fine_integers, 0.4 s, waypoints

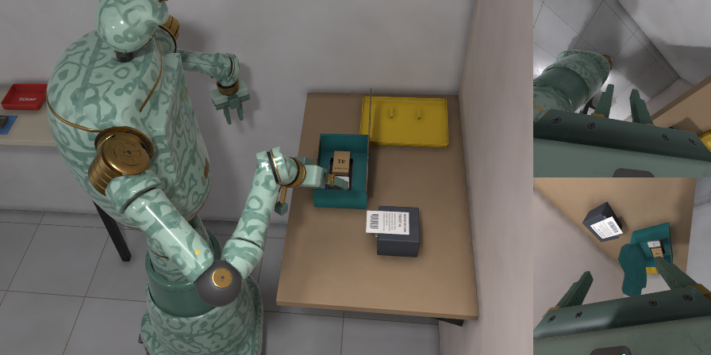R 450 -89 289, 51 39 -76, -84 40 -36, 110. L 173 362 111, 0 0 -100, 92 40 0, 30. Base. Camera 460 -1074 1424, -10 66 -74, 99 3 -10
44971,-8855,28857,-14250,19801,262,11000,17319,36204,11150,17220,26228,4,2956,0,0,0

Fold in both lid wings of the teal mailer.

44920,-8809,22862,-14243,19799,270,11000,17434,36142,5122,17201,26204,-9,2956,-2,-21,4
